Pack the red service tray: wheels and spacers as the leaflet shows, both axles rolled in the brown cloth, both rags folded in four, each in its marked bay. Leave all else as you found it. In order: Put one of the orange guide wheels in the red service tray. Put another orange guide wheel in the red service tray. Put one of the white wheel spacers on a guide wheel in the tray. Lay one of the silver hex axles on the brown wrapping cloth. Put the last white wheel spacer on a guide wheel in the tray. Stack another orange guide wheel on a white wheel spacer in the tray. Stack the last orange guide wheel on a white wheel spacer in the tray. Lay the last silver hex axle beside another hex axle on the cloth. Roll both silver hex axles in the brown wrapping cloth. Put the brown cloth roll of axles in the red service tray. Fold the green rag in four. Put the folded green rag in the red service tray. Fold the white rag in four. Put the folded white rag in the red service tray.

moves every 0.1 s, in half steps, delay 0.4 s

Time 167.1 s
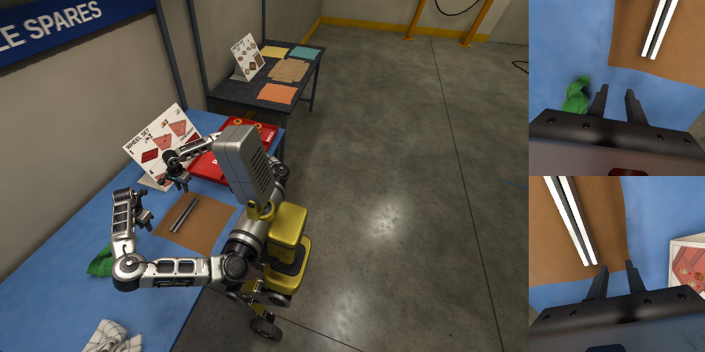C547 R399737442500600500407500536031e460684480 L375728382500600500593500464031e405673316

L492492473503494500500e511482479
L491492469503494500500e514484472
L490490465503494500500e516484468
L491490459506492501500e519482465
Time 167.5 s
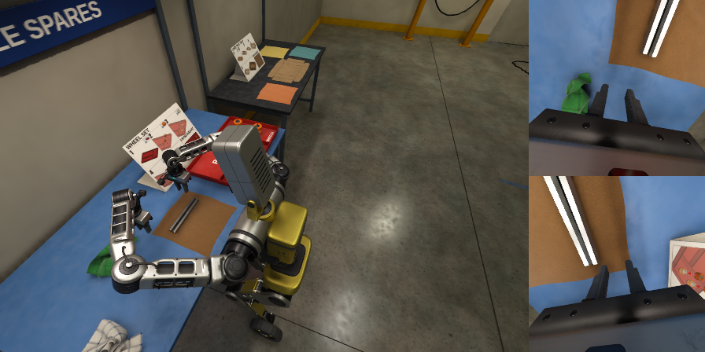C547 R399737442500600500407500536031e460683480 L375727381499600501594501465031e405672314

L492492453507490500500e524480459
L492492450507488500500e527480456
L495490448510488500500e529482452
L499492446512488499500e533486447
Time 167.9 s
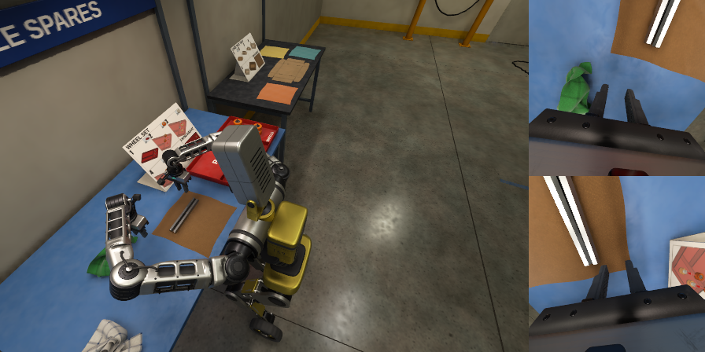C547 R399737442500600500407500536031e460683480 L373725373499600503595502469031e408669309

L500494444516486498500e537490446
L504498446519484495500e540494444
L508500448522482496500e542498443
L512502453524482494500e543506441
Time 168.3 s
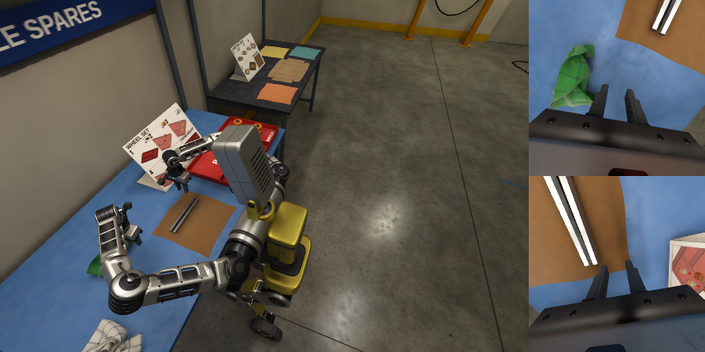C547 R399737442500600500407500536031e460683480 L371724363498600509597504477031e414665299

L515506458528484494500e546514442
L519508465532484493500e546522442
L523510477535482490500e546528445
L526512488538482491500e544534449
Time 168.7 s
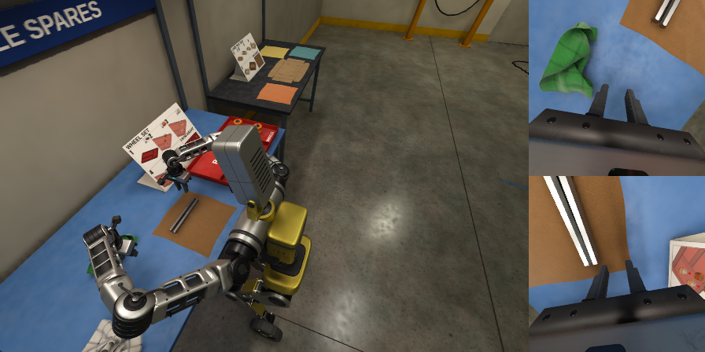C547 R399737442500600500407500536031e460683480 L372723351499597523599504490031e423663286

L527514499540484489500e539550449
L527512509543484487500e534558456
L525512519546484485500e529566462
L522508526544484481500e520578470
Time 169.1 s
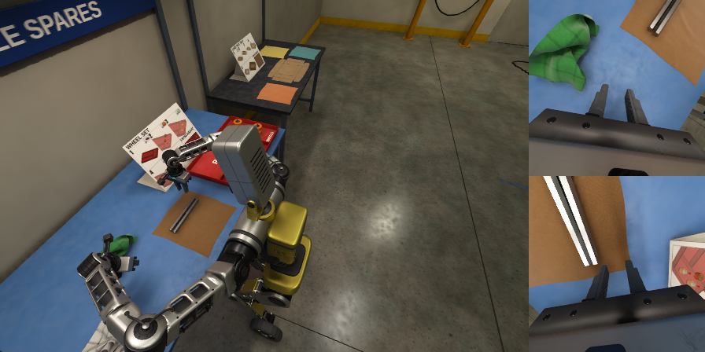C547 R399737442500600500407500536031e460684480 L377725344499589546600499503031e433668273

L519508528540486477500e514584476
L516510531538490471500e501592489
L512512536534496466500e488600501
L510514543526502462500e475602517
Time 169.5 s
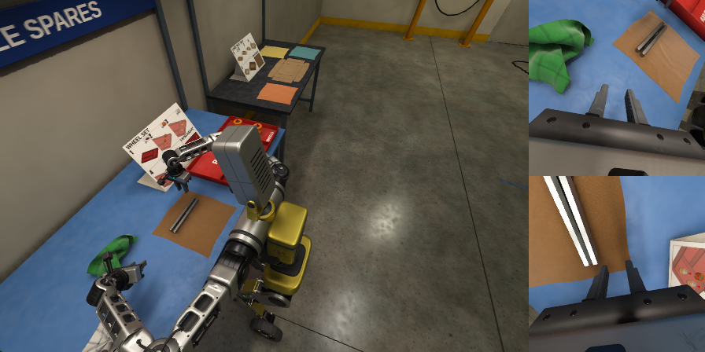C547 R399737442500600500407500536031e460684480 L382727345499569572598487514031e441680264

L513514553519508460500
L516514563512514460500
L522512574506520462500e446578561
L526508583501526469500e439558572
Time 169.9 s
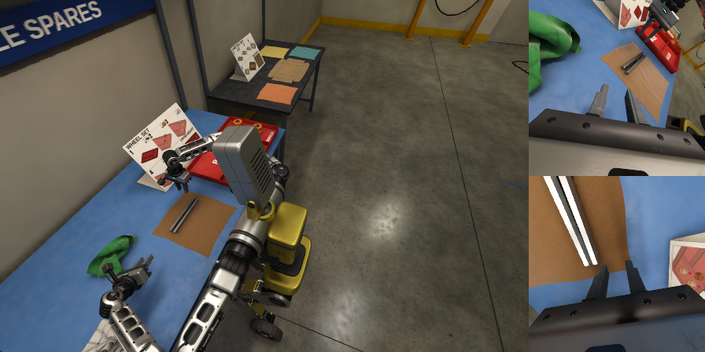C547 R399737442500600500407500536031e460684480 L386729352505545589591462514031e441701261

L530506585494530476500e436540577
L531504582489532489500e435522580
L529504576484532499500e439504578
L526506566481530512500e445490573
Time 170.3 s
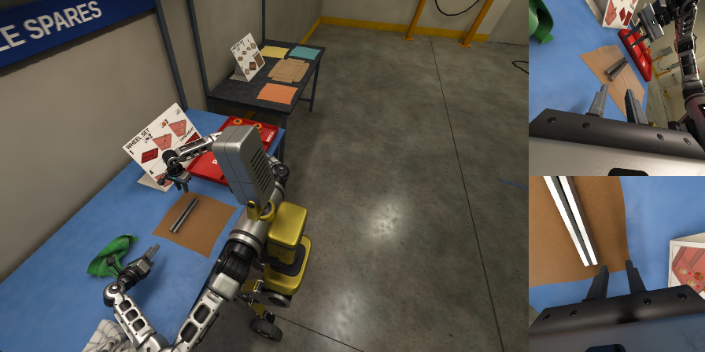C547 R399737442500600500407500536031e460683480 L389732366526531592577436500031e432721271

L518510557481528522500e450474566
L510512545482528529500e454460558
L503512533480526533500e460454553
L496510524480524536500e467452548
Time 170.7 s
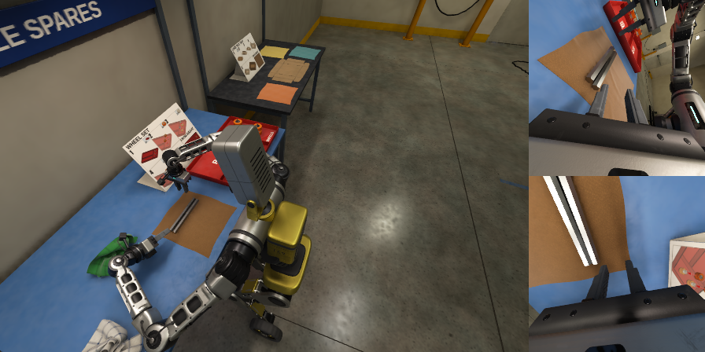C547 R399737442500600500407500536031e460683480 L396733384550533580568427488031e417726288

L489510519481524537500e471446545
L483508513479522539500e475440542
L476504506478520537500e481444537
L473500501478518534500e485446537
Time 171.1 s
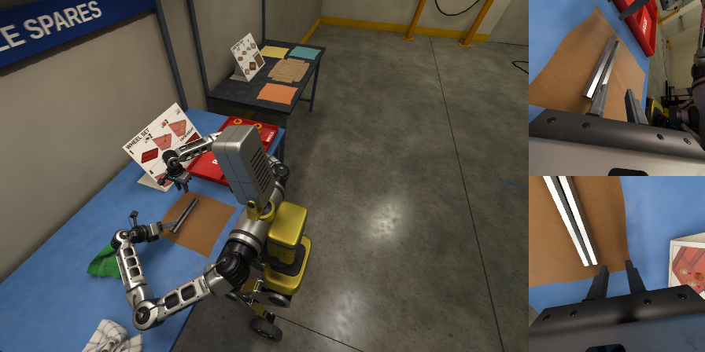C547 R399737442500600500407500536031e460683480 L399736395556555562578440482031e407719302

L470496498478516534500e488444534
Re500500500 L468492494480516533500e492442529
L467488493480514530500e497448525
L465486491481510527500e500448523
